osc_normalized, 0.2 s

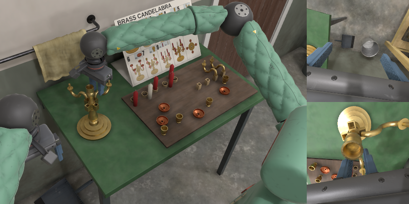R 752 148 188, 3 -1 -100, 95 32 3, 24. L 499 470 300, 0 0 -100, 0 100 0, 110. Base. Camera 21 532 1019, 50 -46 -74, -62 -79 7

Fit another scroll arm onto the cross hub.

[-0.022, -0.130, 0.119, -0.005, 0.006, 0.073, 0.57, -0.003, 0.002, 0.000, 0.000, 0.000, 0.000, -1.00, 0.000, 0.000, 0.000]
